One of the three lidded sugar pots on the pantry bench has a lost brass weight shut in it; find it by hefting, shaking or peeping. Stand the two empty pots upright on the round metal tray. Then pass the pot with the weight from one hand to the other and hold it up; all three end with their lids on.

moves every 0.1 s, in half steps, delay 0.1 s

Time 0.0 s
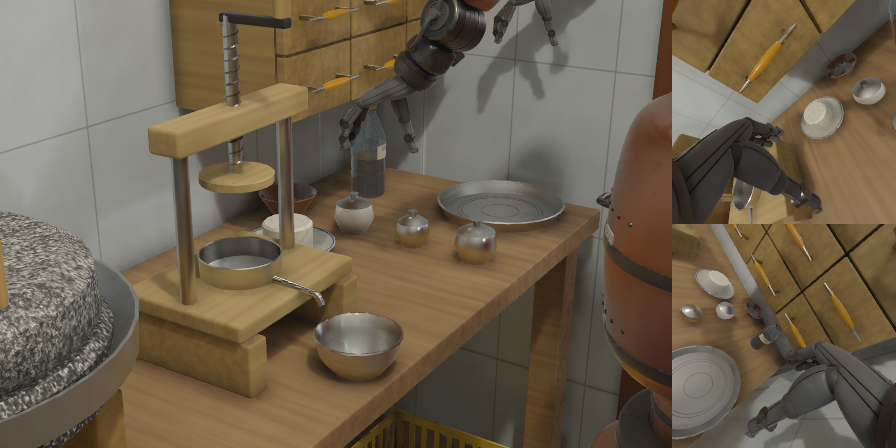C521 R589587688500600500405500532080t513490603i518589604m503590605r489590602e649484646 L519610599500600500595500470080t513510603i518411604m503411605r489410602e589504573

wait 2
Re511504505
hold
Re516504508
Re518506509
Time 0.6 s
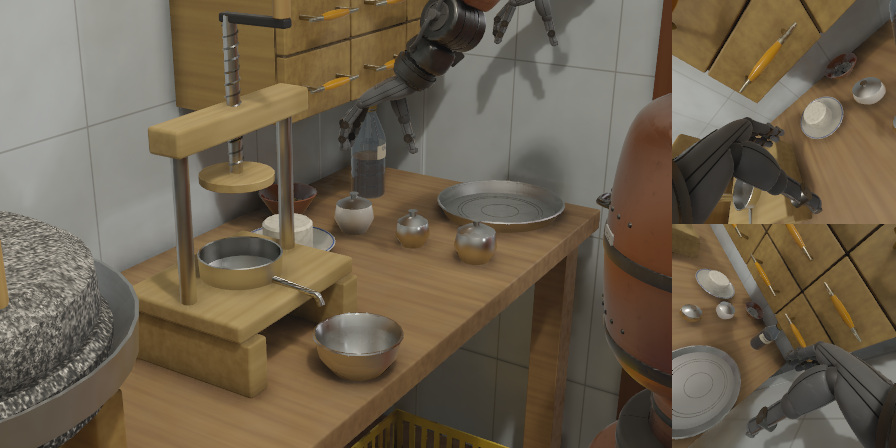C521 R589588688500600500405501532080t513490603i518589604m503590605r489590602e650485647 L519610599500600500595500470080t513510603i518411604m503411605r489410602e589505573

Re516506508
Re514506507
Re514504507
R501500498e512504506
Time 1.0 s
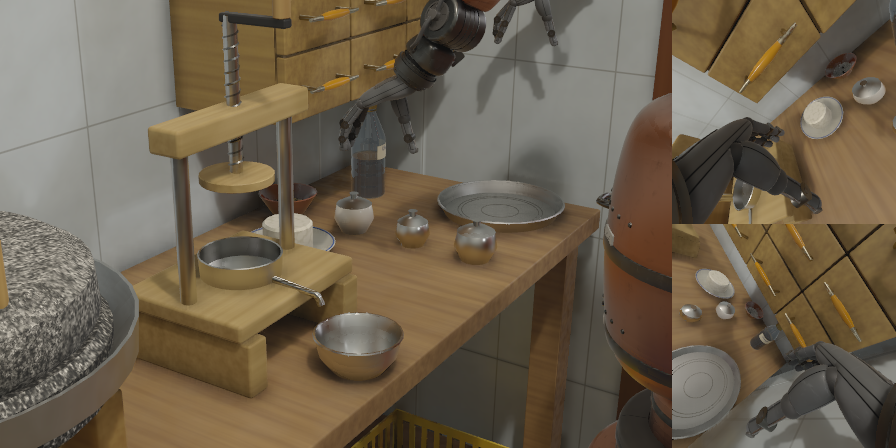C521 R589587688500600500405500532080t513490603i518589604m503590605r489590602e655486649 L519610600500600500595500470080t513510603i518411604m503411605r489410602e588505573

R499500497t500504501i500496501m500495500r500495500e512504506
R496500489500498500500t500512501i500488501m500488500r500488500e509504505
R492502476500496500500t500511501i500487501m500488500r500488500e503500499
R482504452500494500500t500512500i500489500m500488500r500489500e496496496
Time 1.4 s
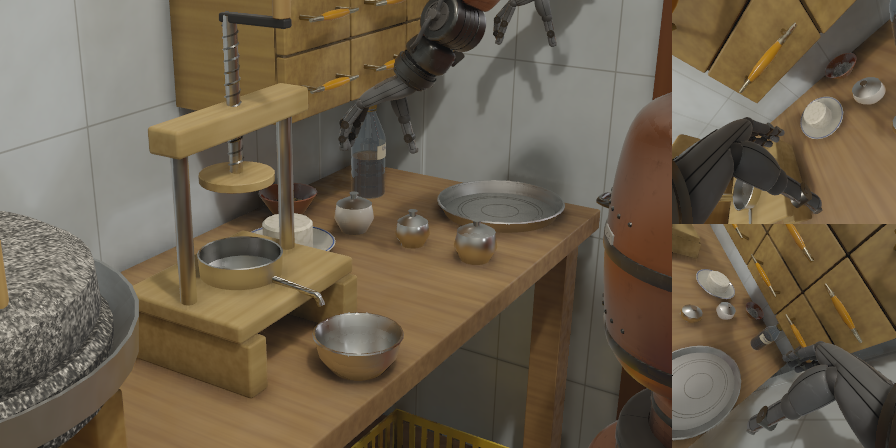C521 R588588687500600500405500531071t513497605i518580606m503582605r490582602e656487650 L519610600500600500595500470080t513510603i518411604m503411605r489410602e588505573

R473508430500492500500t500511500i500490500m500488500r500488500e491496495
R467516416500490500500t500512500i500489500m500488500r500488500
R465526410500490500500t500512500i500489500m500488500r500488500
R466538413500492500500t500511500m500493500r500495500
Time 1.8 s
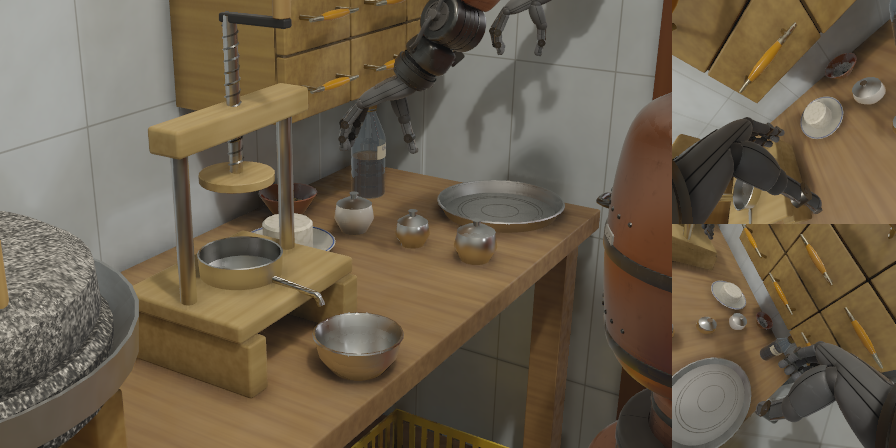C521 R581590671500600500403500525044t513511605i518567606m503567605r490567602e654487651 L519610599500600500595500470080t513510603i518411604m503411605r489410602e588505573

R467546416t500506499i500496499m500498499r500494500
R467554418500498500500t500501500i500496500m500496500e454546546
R469562424t500505499i500495499m500497499e444562552
R472570432t501517496i500489498m500494499
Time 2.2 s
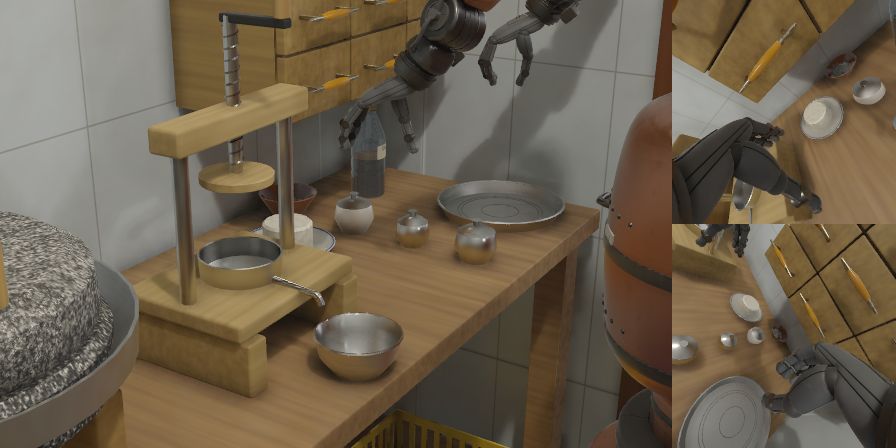C521 R573601653500600500402500522030t513518604i518560605m503561605r490560602e646495659 L519610599500600500595500470080t513510603i518411604m503411605r489410602e589505573

R501500498t500504500i500498500m500499500
Rt501512497i500493499m500496500
Rt502519492i499490496m500493498
Rt503524489i499487495m500492497
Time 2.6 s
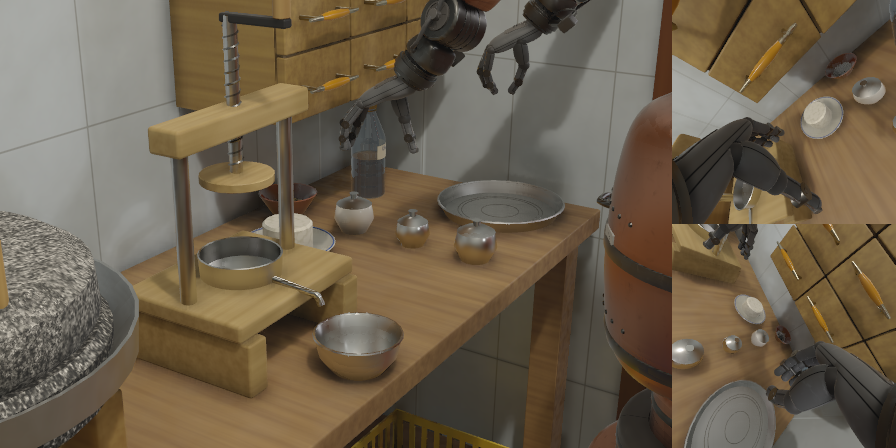C521 R573601653500600500402500522012t513530602i518553604m503557605r490560602e646495659 L519610599500600500595500470080t513510603i518411604m503411605r489410602e588505573

Rt502516492
Rt499479506i501511503m500507502
Rt499477507i501511503
hold
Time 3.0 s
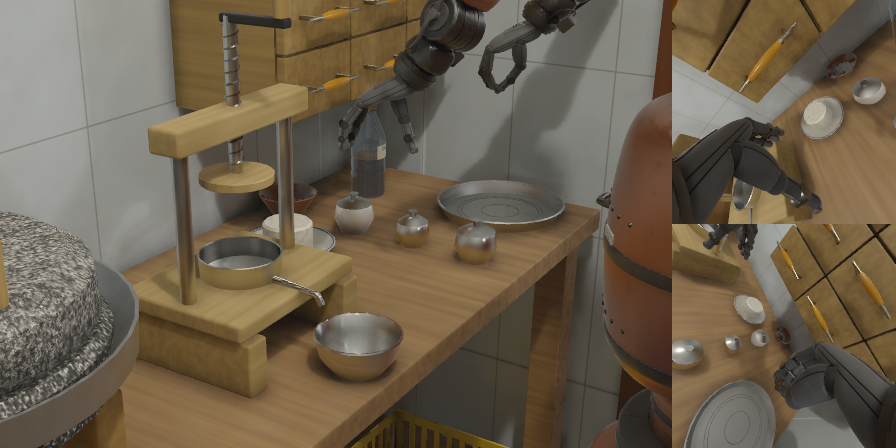C521 R573601653500600500402500522006t514534601i517552604m503554603r490560602e646495659 L519610599500600500595500470080t513510603i518411604m503411605r489410602e588505573

Rm500503501
hold
R500502500
R496506496498502499500
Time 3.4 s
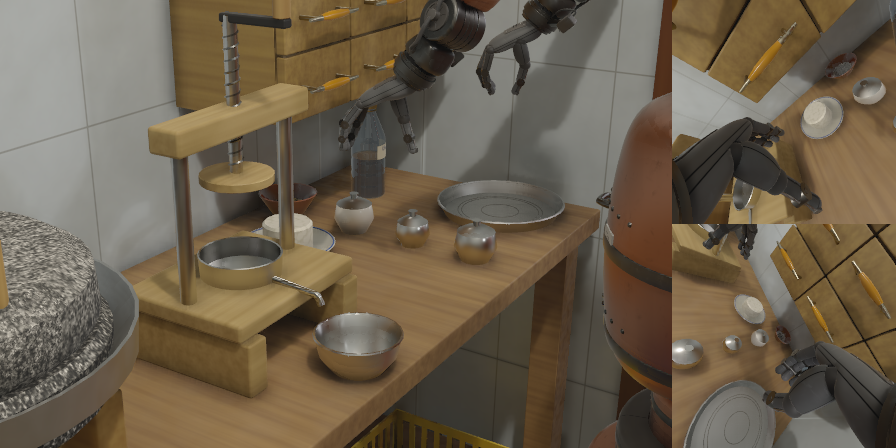C521 R573601653500600500402500522027t513520604i518559605m503559605r490560602e646496659 L519610599500600500595500470080t513510603i518411604m503411605r489410602e588505573

R492514489496504500500e481510506
R488524483494504499500e470514507
R483532476494504499500e459520510
R480536469494506499500e448526510
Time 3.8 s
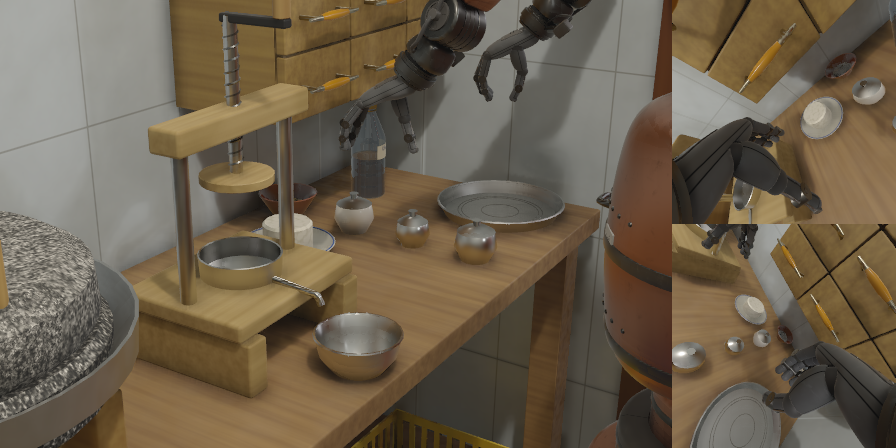C521 R571605650501600496403502524027t513520604i518559605m503559605r490560602e640499661 L519610600500600500595500470080t513510603i518411604m503411605r489410602e589505573

R479544462492506498500e439528505
R479550458493506496500e428530500
R481554454496506496500e420532491
R482556451497504496500e412530480
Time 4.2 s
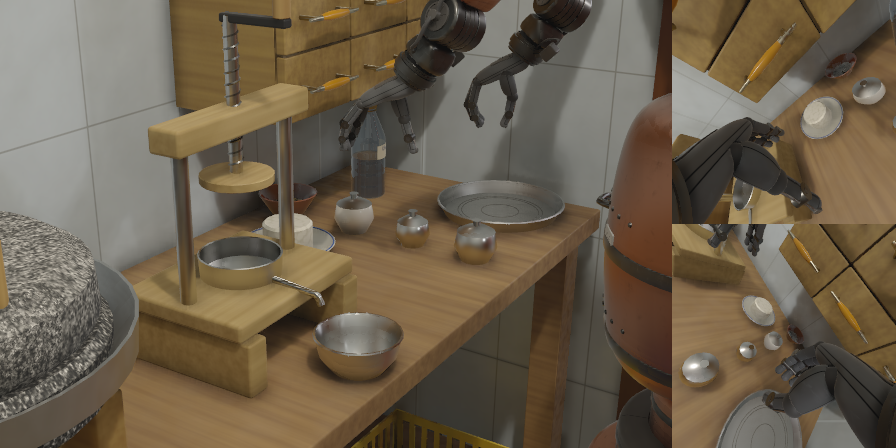C521 R567614643502600491404504528027t513520604i518559605m503559605r490560602e629504662 L519610600500600500595500470080t513510603i518411604m503411605r489410602e589505573

R485556450499502497500e409530467
R487552451501500498500e410528457
R490548454504498500500e413526447
R491544460506498501500e419522439
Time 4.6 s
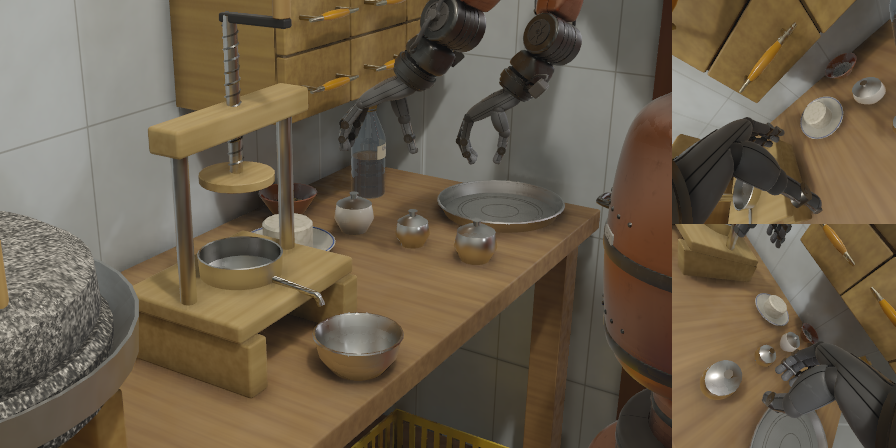C521 R563628631504599491405507529027t513520604i518559605m503559605r490560602e604512653 L519610600500600500595500470080t513510603i518411604m503411605r489410602e589504573

R493538465506496501500e426520433
R495530470507494504500e436516432
R494524477507494504500e448514435
R494520481505494503500e458512441
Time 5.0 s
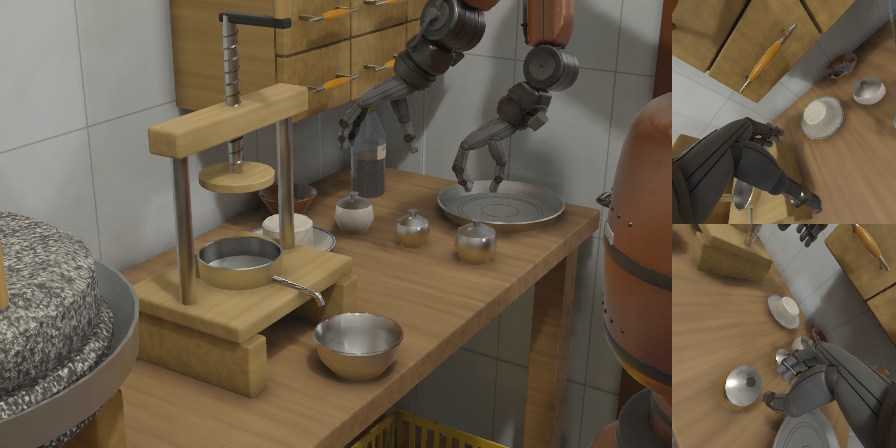C521 R561636624503600496403504526027t513520604i518559605m503559605r490560602e590516639 L519610599500600500595500470080t513510603i518411604m503411605r489410602e588505573

R494512486504494504500e468510448
R494508490504496504500e478506460
R496504494504498502500e487504473
Re495502488
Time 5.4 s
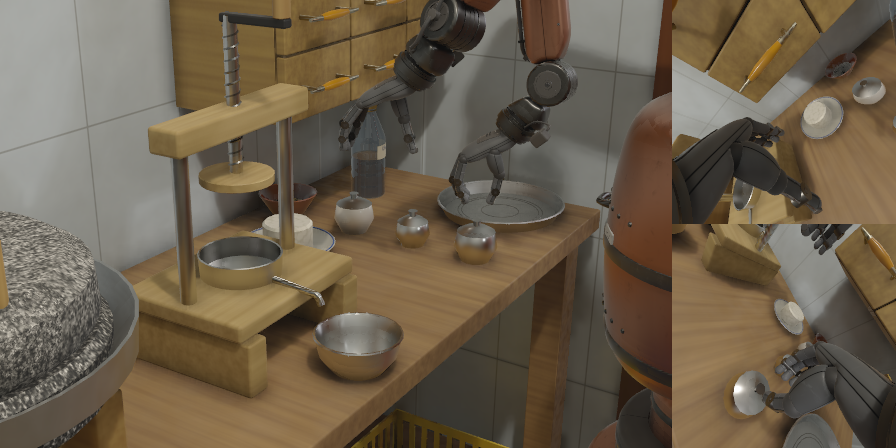C521 R559639621500600500403500522027t513520604i518559605m503559605r490560602e584517630 L519610599500600500595500470080t513510603i518411604m503411605r489410602e588505573

hold
hold
R500510500
R499520502
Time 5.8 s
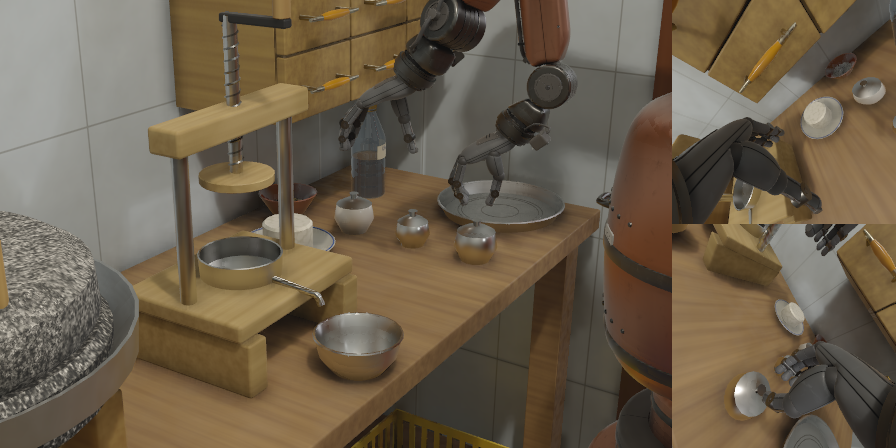C521 R560639621500600500402500522027t513520604i518559605m503559605r490560602e584517629 L519610600500600500595500470080t513510603i518411604m503411605r489410602e588505573

R500528504499500502500
R500532504
R502530501
R498522499t500504500i500495500m500495500r500495500
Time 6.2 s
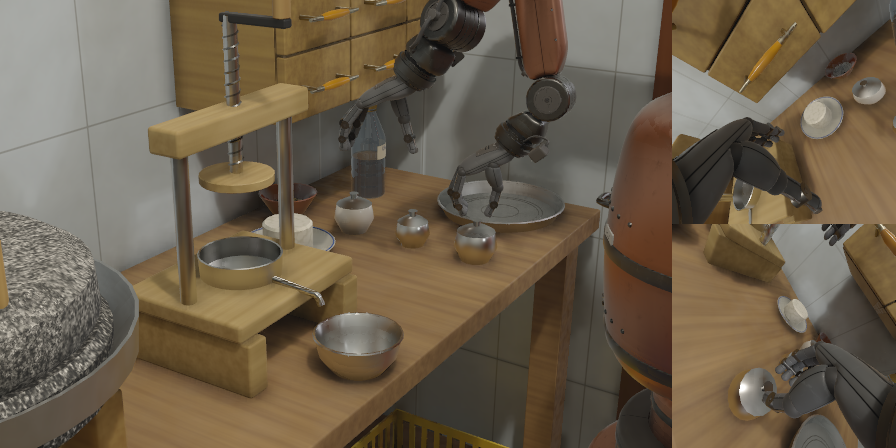C521 R559646622500600500402500522027t513520604i518559605m503559605r490560602e581525631 L519610600500600500595500470080t513510603i518411604m503411605r489410602e588505573

R500512500
Rt500504500i500495500m500495500r500495500
R500500500t500504500i500495500m500495500r500494500
Ri500495500m500495500r500495500
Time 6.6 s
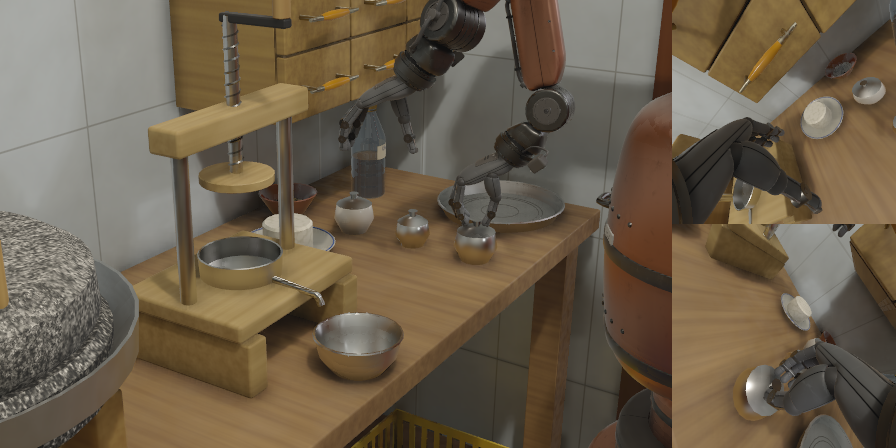C521 R559648622500600500402500522018t513523604i518554605m503554605r490555602e581527631 L519610600500600500595500470080t513510603i518411604m503411605r489410602e588505573

Rt500503500i500495500m500495500r500494500
Rt500504500i500495500m500495500r500494500
Ri500495500m500495500r500494500
Rt500499500i500499500m500495500r500494500
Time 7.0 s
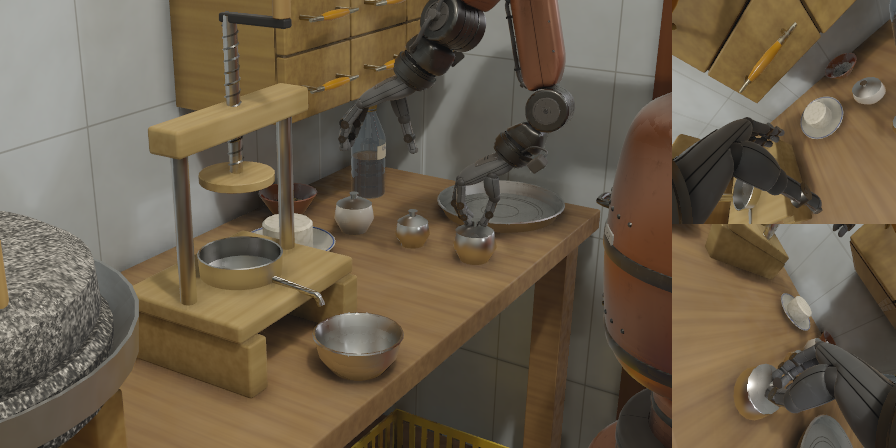C521 R559648621500600500402500522010t513526604i518549606m503549605r489548603e581527631 L519610599500600500595500470080t513510603i518411604m503411605r489410602e588505573

Rt500503499i500497499m500499499
Rt501509498i500495498m500499499
Rt501515495i499493497m500499498
Rt501511497i499494498m500498499
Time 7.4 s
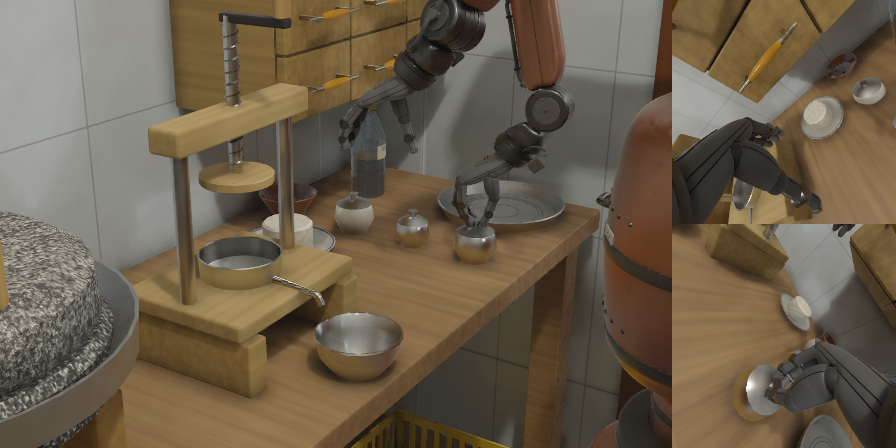C521 R559648621500600500402500522008t513527604i518547605m503547605r489542603e581527631 L519610599500600500595500470080t513510603i518411604m503411605r489410602e588505573

Rm500497499r500499500
R500492500i500493498
R500482500
R498470504t500509497
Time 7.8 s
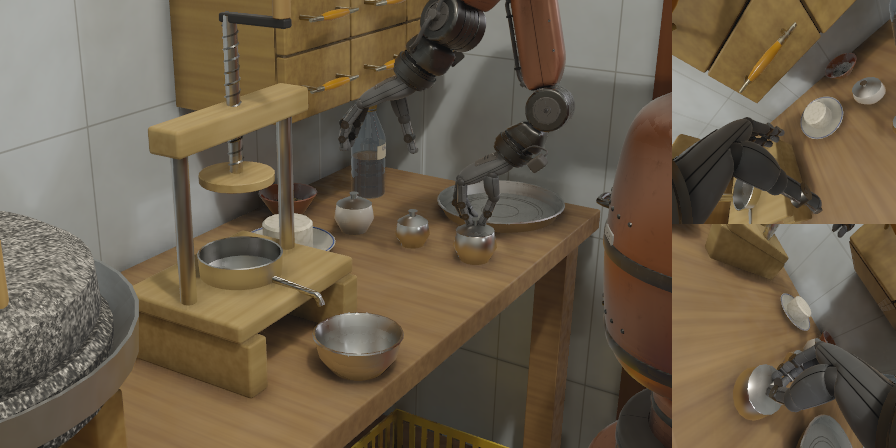C521 R559647622499600500402500522007t513528604i518547606m503547605r489542603e582525631 L519610600500600500595500470080t513510603i518411604m503411605r489410602e588505573

R494464512
R483466525
R475474532
R478482529
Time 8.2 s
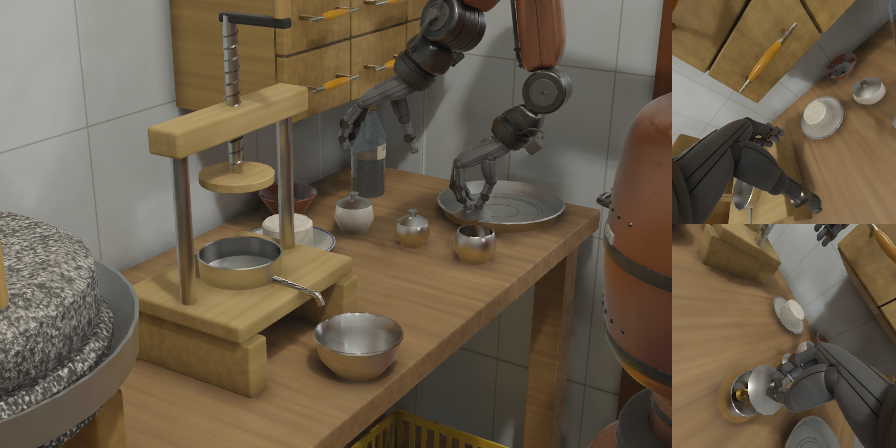C521 R557640625499600500402500522007t512528604i518547606m503547605r490541603e586518633 L519610599500600500595500470080t513510603i518411604m503411605r489410602e588505573

R487490520t501510497m501496498
R493496510
Rt501511497i499493497
R501498498
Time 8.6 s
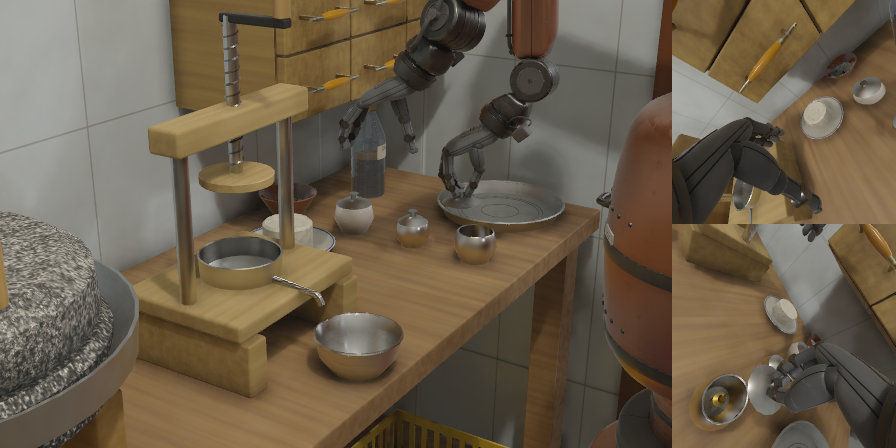C521 R554638629500600500402500522007t513528604i518547606m503547605r490541603e587517634 L519610599500600500595500470080t513510603i518411604m503411605r489410602e588505573

hold
Rt502512496
R506502492i499493497
R514508482i499492497
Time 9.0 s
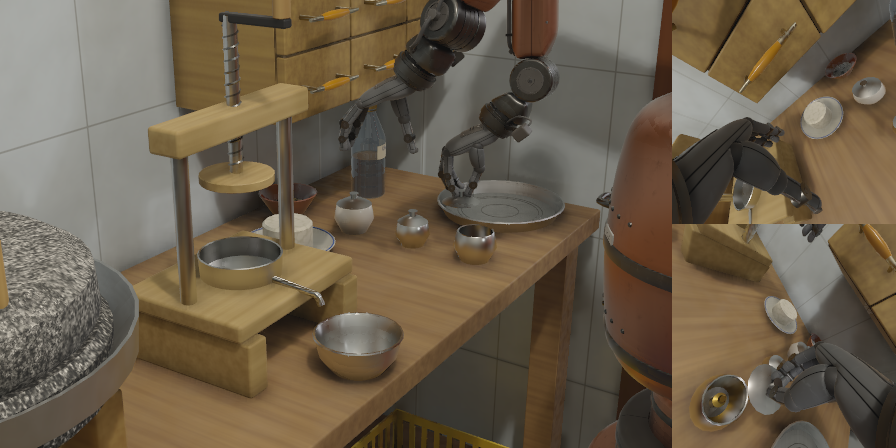C521 R554638629499600500402500522006t513528604i518547605m504547605r490541603e587517634 L519610599500600500595500470080t513510603i518411604m503411605r489410602e588505573

R522512471t501512496m500495498
R526516466
R520520474t501513496i499491497
R510522485
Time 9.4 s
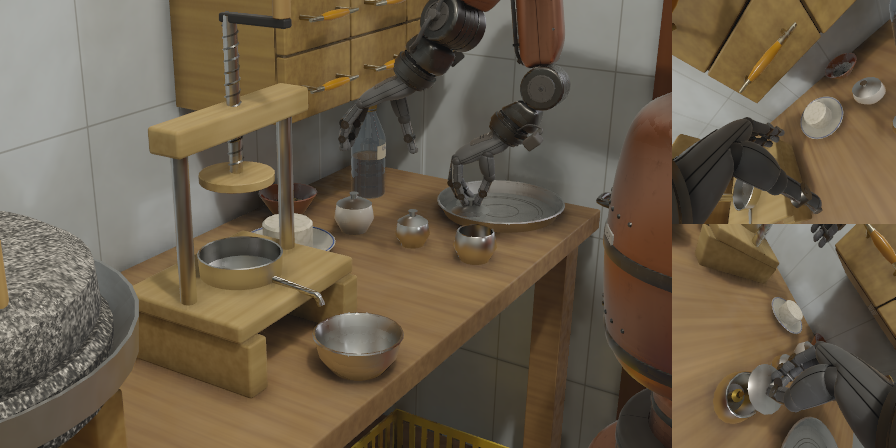C521 R559642623500600500402500522006t513528604i518547605m503547605r490541603e583521631 L519610599500600500595500470080t513510603i518411604m503411605r489410602e588505573

R504522493
R501524498
R500522500
R500516500t501510497i499493497m500496498
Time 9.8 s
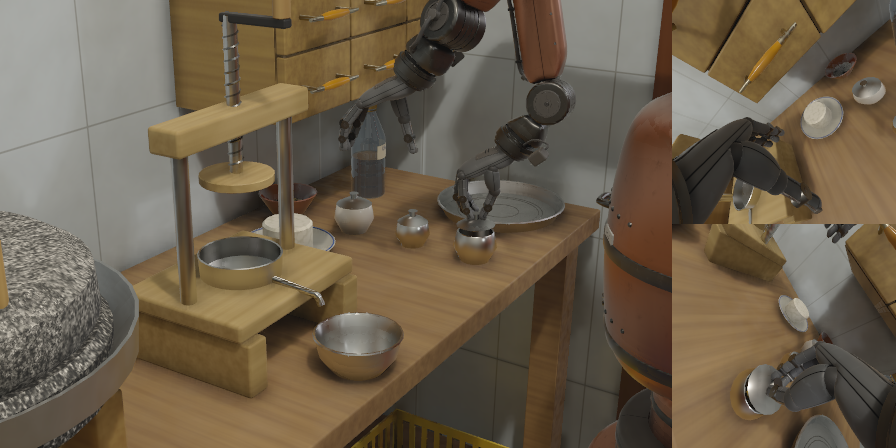C521 R559647621500600500402500522006t513528604i518547606m503547605r490541603e581526631 L519610599500600500595500470080t513510603i518411604m503411605r489410602e588505573

R500508500t500503499i500498499m500499499
Rt500499500i500501500m500501500r500501500
Rt500497500i500504500m500504500r500504500
Rt500496500i500505500m500506500r500506500
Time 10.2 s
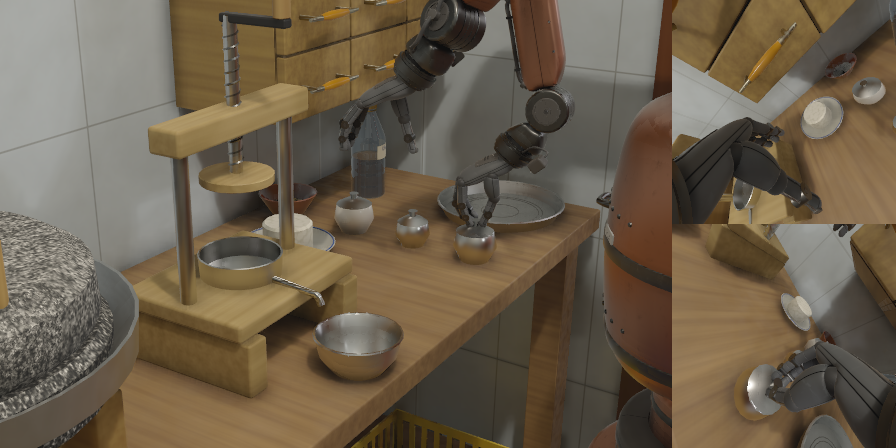C521 R559648621499600500402500522008t513527604i518548605m503547605r490542603e581527631 L519610599500600500595500470080t513510603i518411604m503411605r489410602e588505573

R500498500t500490500i500513500m500512500r500517500
Rt500494500i500510500r500516500
Rt500497500i500506500m500506500r500511500
hold
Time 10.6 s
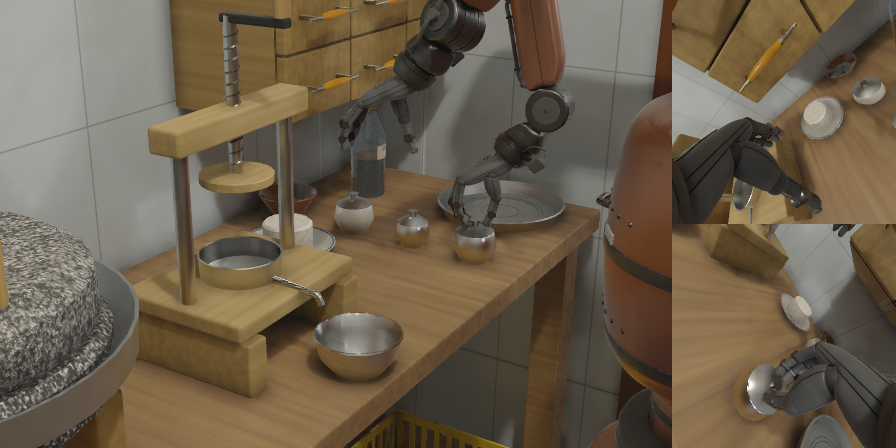C521 R559648621500600500402500522027t513519604i518559605m503559605r489558602e581527631 L519610599500600500595500470080t513510603i518411604m503411605r489410602e588505573

R500498500t500496500i500504500m500504500r500505500
R500488500500502500500t500484500i500516500m500516500r500512500
R496476503t500477500i500521500m500521501r500520500
R479468514500504500500t500480500m500519500r500517500
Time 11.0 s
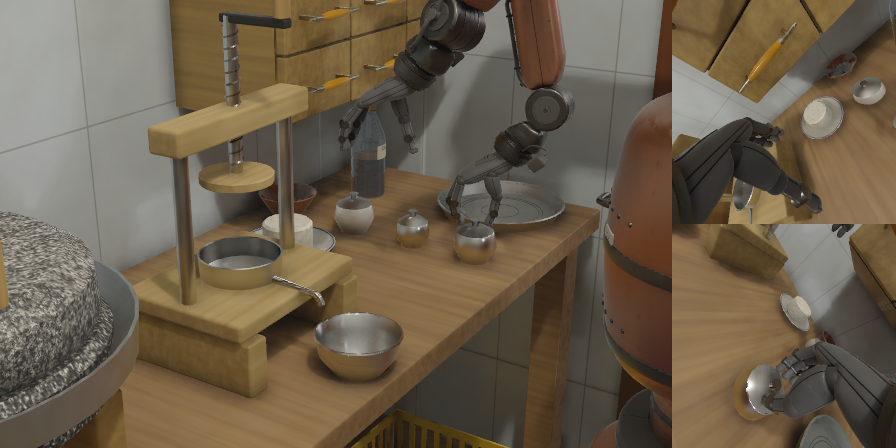C521 R559647622500600500403500523045t513511605i518569606m503569605r489567603e582524631 L519610600500600500595500470080t513510603i518411604m503411605r489410602e588505573

R457468527500506500500i500511500m500511500r500514499
R436484542500506500500i500505500
R425502551500506500500
R425510551500506500500
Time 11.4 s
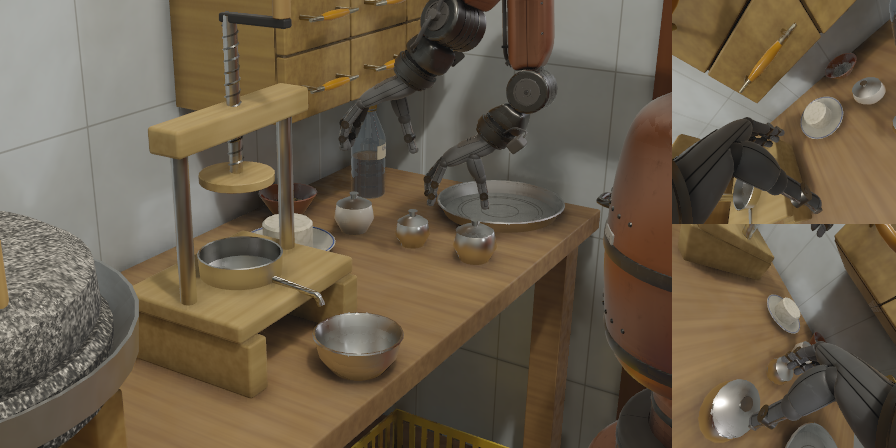C521 R548642629500600500404500527076t513495605i518584606m503583606r489584602e584521632 L519610599500600500595500470080t513510603i518411604m503411605r489410602e588505573

R433508544500506500500
R453506530500506500500
R472504520
R487500509
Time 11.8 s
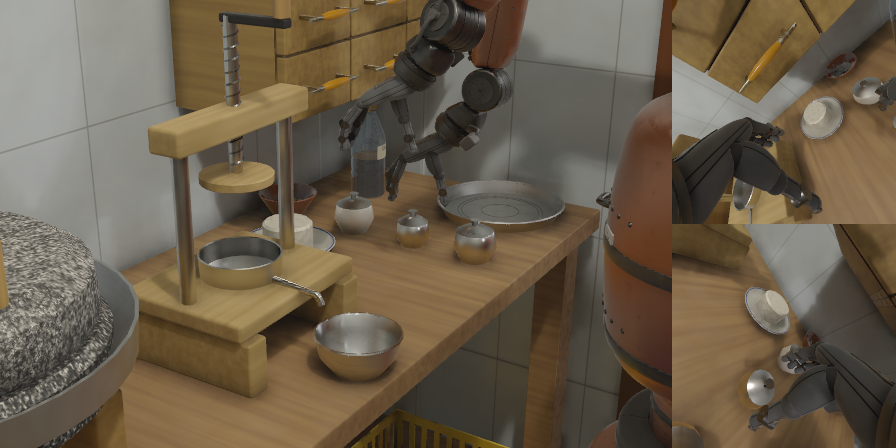C521 R536644638500600499405500531076t513494605i518584606m503584606r489585602e583525633 L519610599500600500595500470080t513510603i518411604m503411605r489410602e588505573

hold
hold
hold
R500510500
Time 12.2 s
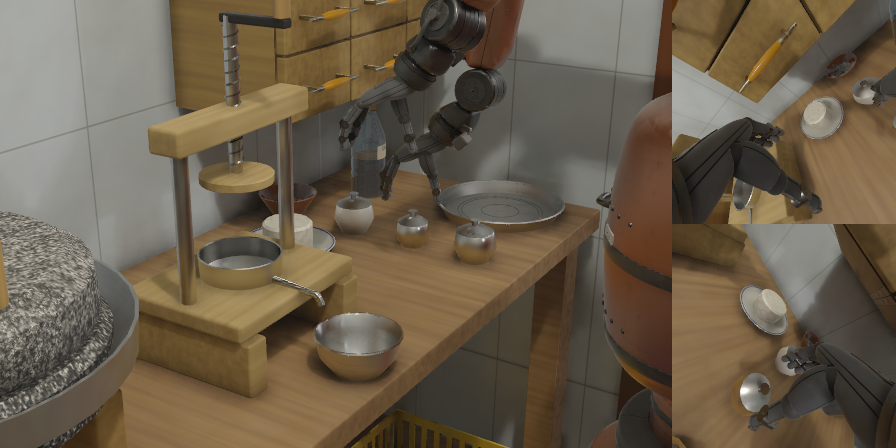C521 R535644639500600500405500531076t513494605i518584606m503584606r489585602e583525633 L519610599500600500595500470080t513510603i518411604m503411605r489410602e588505573

R500520500
R500532500502500501500
R500540500t500505500i500496500m500496500r500494500
R502544501
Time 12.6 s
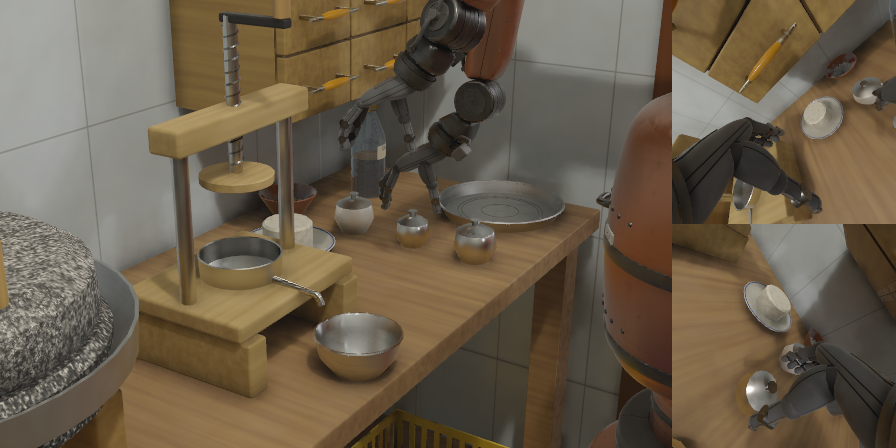C521 R535651638500600500405500531074t513496605i518583606m503583606r489583602e581531633 L519610599500600500595500470080t513510603i518411604m503411605r489410602e588505573

R500542500500502500500m500496500
R500534500t500499500i500501500m501500500
R500522500t500507501i499497500m500498500
R500510500t500502500i500498500
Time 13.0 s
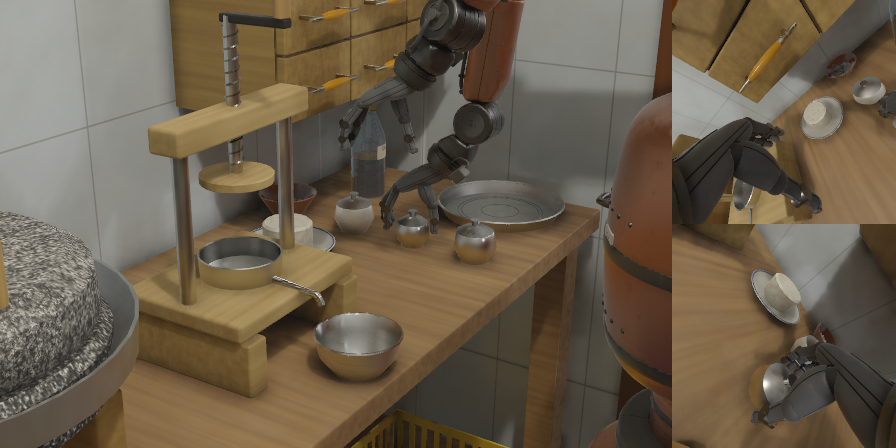C521 R535658639500600500405500532069t513499605i518580606m503580606r489579602e579537633 L519610599500600500595500470080t513510603i518411604m503411605r489410602e588505573

Rt500509501i500497501m500497500
Rt501518499i500491500m500494499
Rt500501500i500499500m500499500r500495500
Rt500506500i500496500m500497500r500494500
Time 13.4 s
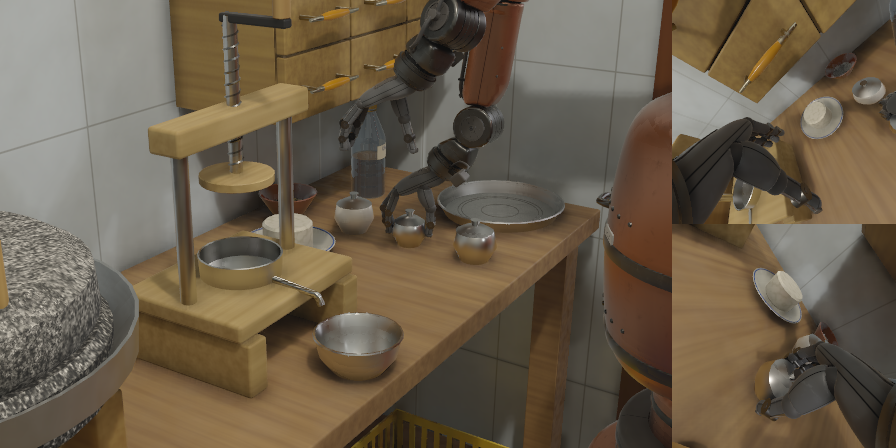C521 R535659639500600500405500532052t513510605i518574606m503576605r489579602e579539633 L519610599500600500595500470080t513510603i518411604m503411605r489410602e588505573

Rt500515498i500490500m500494500
Rt501525495i499485499m500491499r500496500
Rm500491499
Rt502525494i499482497m500487498r500494500
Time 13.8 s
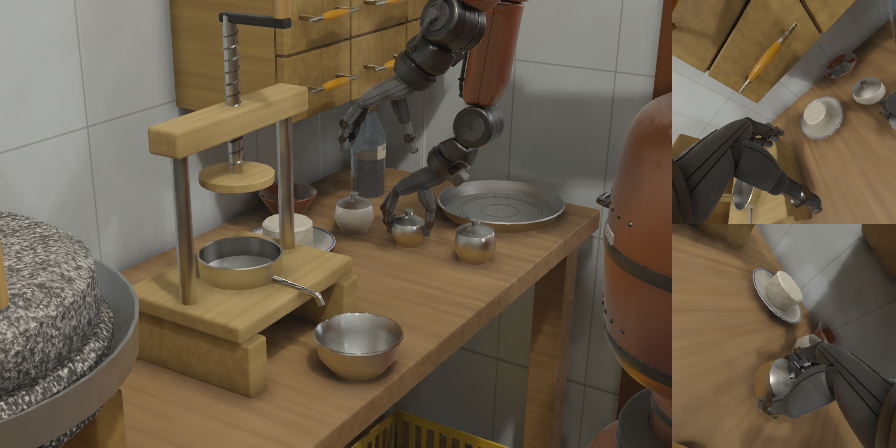C521 R535659639500600500405500532049t513512605i517573606m503575605r489572602e579538633 L519610599500600500595500470080t513510603i518411604m503411605r489410602e588505573

Ri500481497m501486498r500494500
Rt502526493
Ri500483498
R501488498500502500500
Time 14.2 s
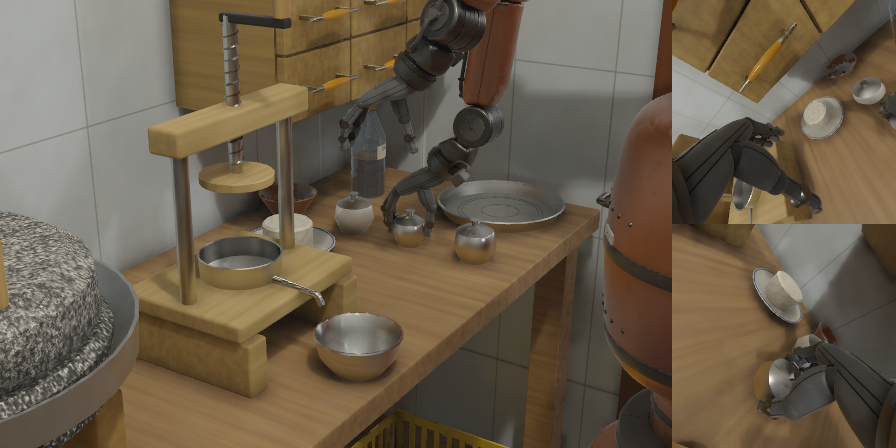C521 R535659639500600500405500532049t513511605i518571605m504573605r489566602e579538633 L519610599500600500595500470080t513510603i518411604m503411605r489410602e588505573

R503472499500506500500
R505450503500510500500
R512438511500514500500
R536450532500518500500
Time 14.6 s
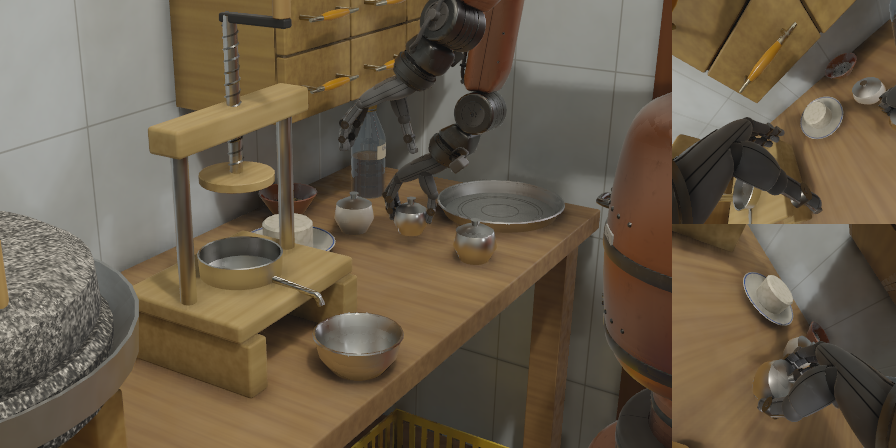C521 R536649640500600500408500539048t513511604i518571605m504572605r489566602e580529631 L519610599500600500595500470080t513510603i518411604m503411605r489410602e588505573

R559468552500520500500
R572482566500522500500
R577490568500522500500
R577496568500522500500
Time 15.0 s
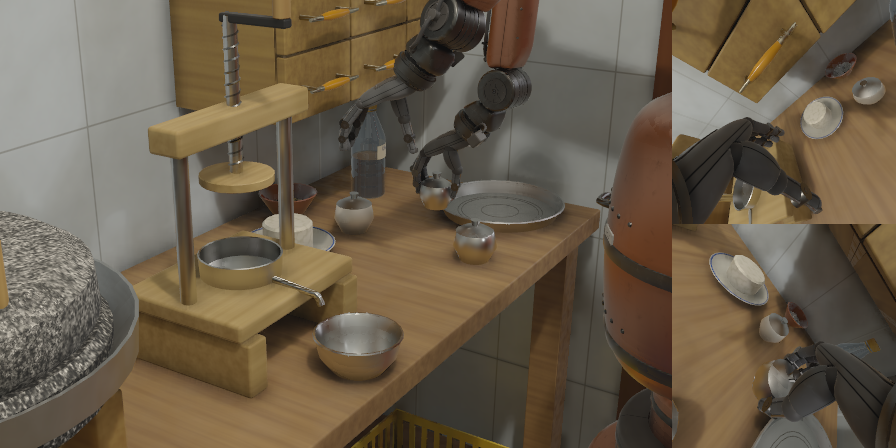C521 R551645653500600500415499553048t513511604i518571605m504572605r489566602e587523640 L519610600500600500595500470080t513510603i518411604m503411605r489410602e588505573

R576498570500522500500
R575500569500522500500
R577500568500522500500
R577500568500522500500
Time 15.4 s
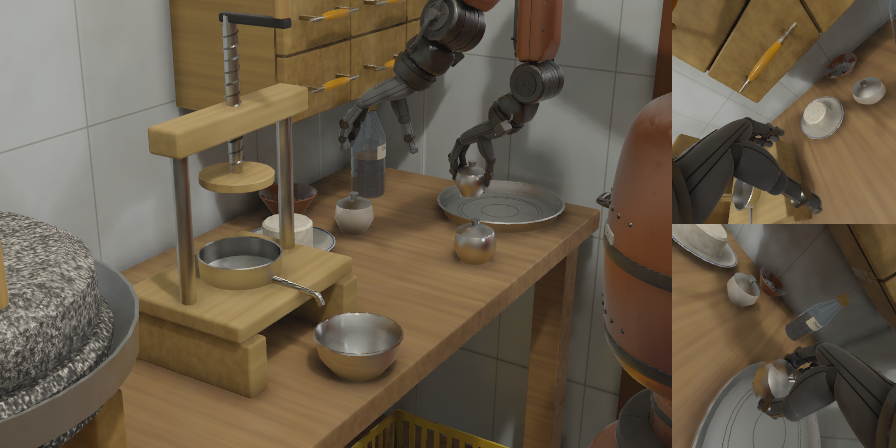C521 R566645666500600500424499565048t513511604i518571605m504572605r489566602e593523648 L519610600500600500595500470080t513510603i518411604m503411605r489410602e588505573

R576500568500522500500
R571500563500520500500
R563500557500518500500
R544500541500514500500
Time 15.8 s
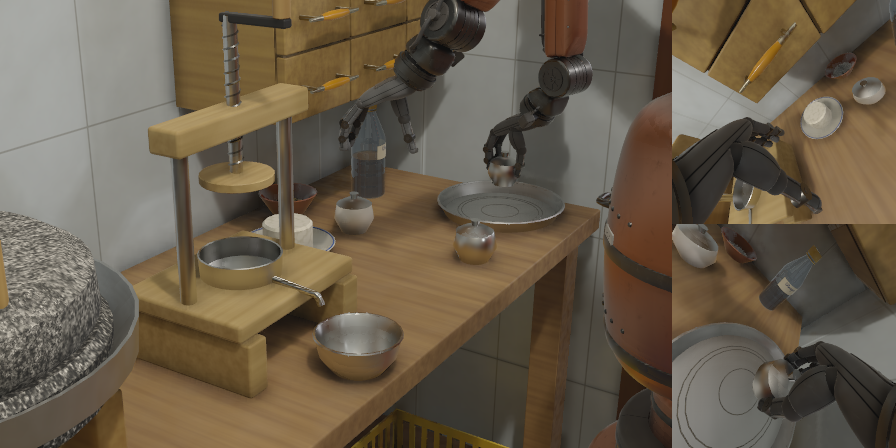C521 R584645681499600500437499577048t513511604i518571605m504572605r489566602e605523660 L519610600500600500595500470080t513510603i518411604m503411605r489410602e588505573

R526498524500508500500
R511498510
hold
hold
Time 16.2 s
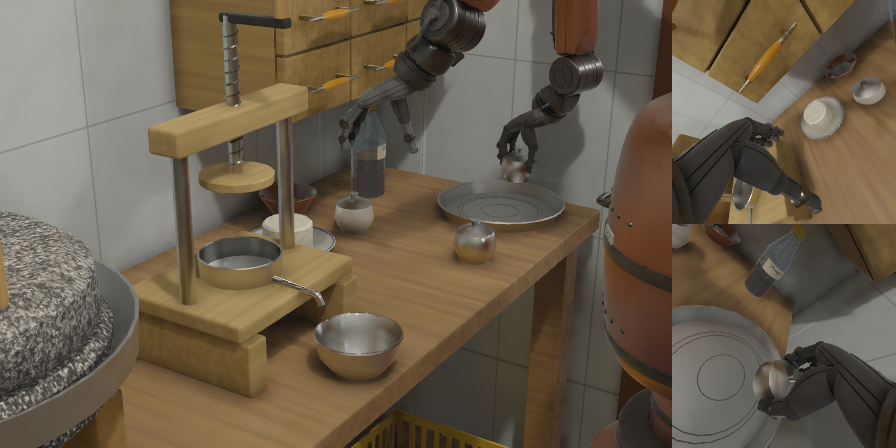C521 R588645685499600500440499580048t513511604i518571605m504572605r489566602e607523662 L519610600500600500595500470080t513510603i518411604m503411605r489410602e588505573

hold
hold
R501508498
R501520498
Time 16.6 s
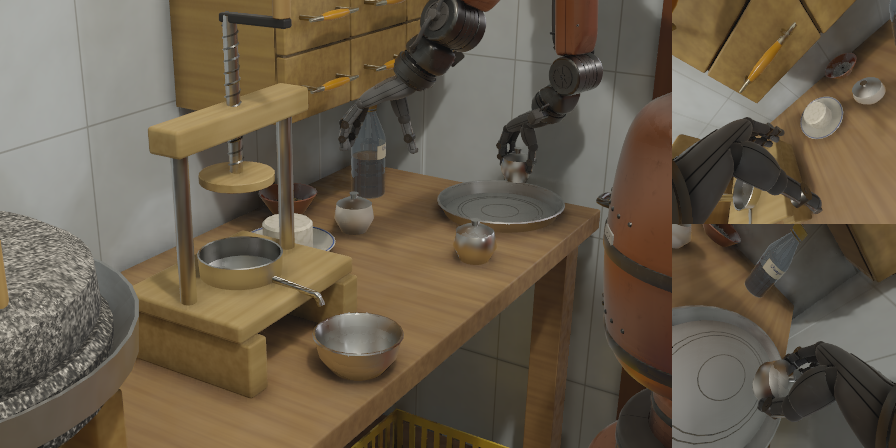C521 R588646684500600500439500580048t513511604i518571605m504572605r489566602e607524662 L519610599500600500595500470080t513510603i518411604m503411605r489410602e588505573

R500534500
R500544500
R500540500
R503528499
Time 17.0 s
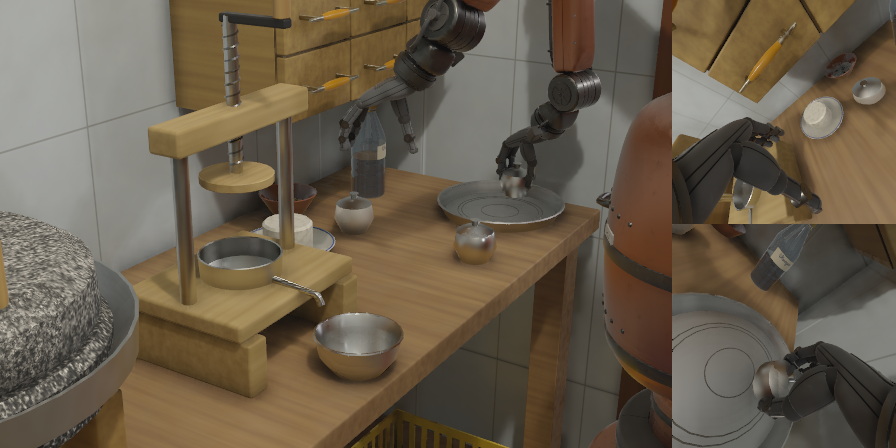C521 R588654684500600500439500580048t513511604i518571605m504572605r489566602e605530663 L519610600500600500595500470080t513510603i518411604m503411605r489410602e588505573

R500518500
R500514500t501521496i500488499m500492499
Rt500507500i500496500m500497500
Rt500499500i500501500m500501500r500501500
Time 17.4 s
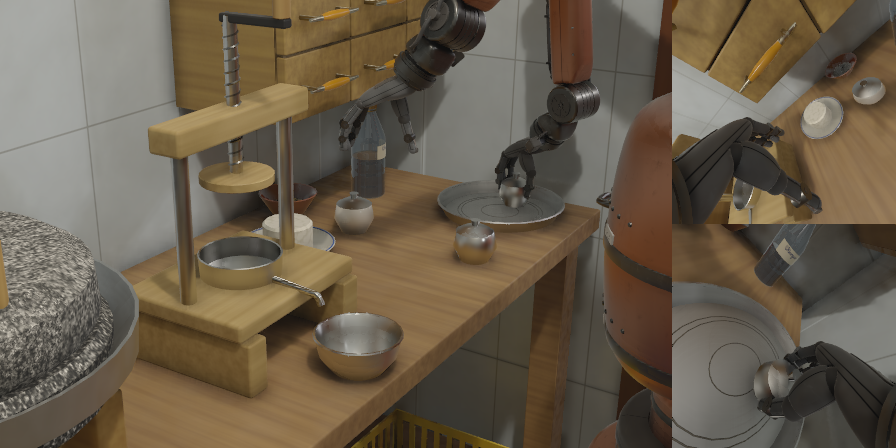C521 R588657684499600500439499580049t513510605i518572605m504572605r489566602e605535664 L519610599500600500595500470080t513510603i518411604m503411605r489410602e588504573

Rt500497500i500503500m500503500r500504500
Rt500496500i500505500m500505500r500506500
R503500499t500482499i500516499m500515500r500517500
Rt500484499i500513499m500513500r500515500
Rt500490500i500505500m500505500
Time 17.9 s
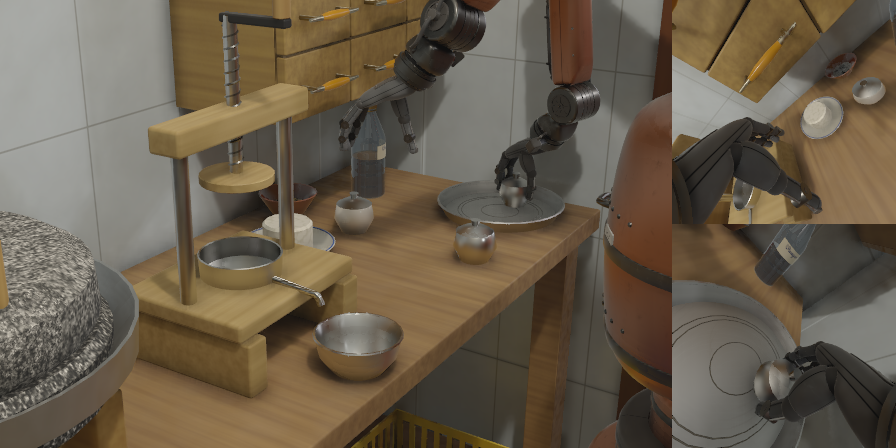C521 R588658684499600500439499580063t513503605i518579606m504579605r489573602e605535664 L519610600500600500595500470080t513510603i518411604m503411605r489410602e588505573

hold
R500496500t500496499i500502499m500503500r500507500
R500486500500498500500r500505500
R501470498502496501500t500497499r500504500
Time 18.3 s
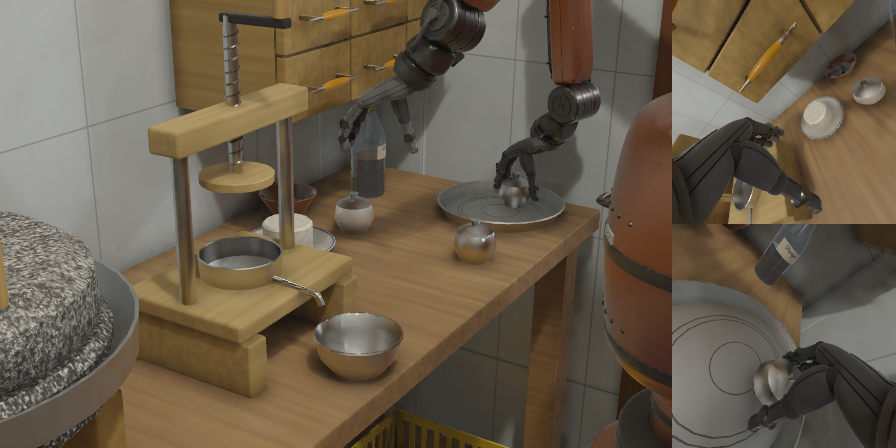C521 R588657684499600500439499580080t513493604i518585605m504585606r489585602e605535664 L519610600500600500595500470080t513510603i518411604m503411605r489410602e588505573

R501446498502492501500
R496430496502488501500i500501500r500501500
R471432486501486503500
R446448475501484503500
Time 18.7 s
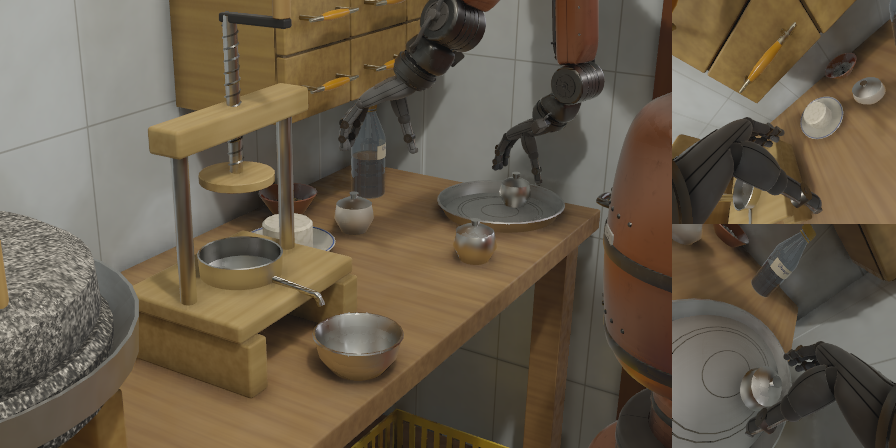C521 R588647684499600502435498576080t513490603i518589604m504589605r489589602e608525663 L519610600500600500595500470080t513510603i518411604m503411605r489410602e588505573

R423474466501482503500
R408496460501482503500
R403504457502482501500
R403504457504484502500
